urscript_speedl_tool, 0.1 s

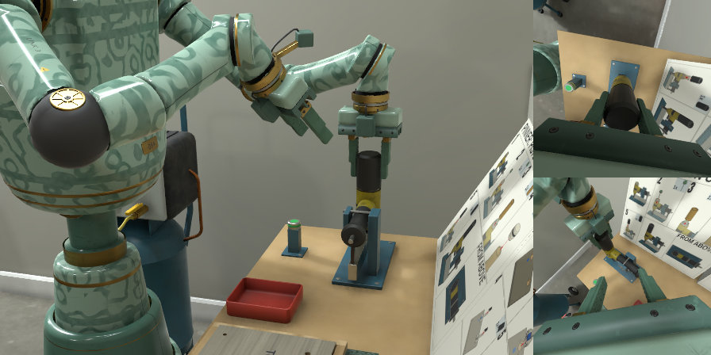R 67 250 1002, 55 75 37, 55 0 -83, 56. L 185 366 1144, 0 100 0, 93 0 -37, 46. Base. Camera 1337, -1 31 95, 100 3 0

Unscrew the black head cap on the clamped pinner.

speedl(in_tool([0.000, 0.000, 0.000, 0.00, 0.00, 0.00]), a=5) # right
rq_move(126) # right
speedl(in_tool([0.001, -0.005, -0.002, -0.01, 0.01, -0.03]), a=5) # left
rq_move(115) # left
set_base([0.000, 0.000, 0.00])
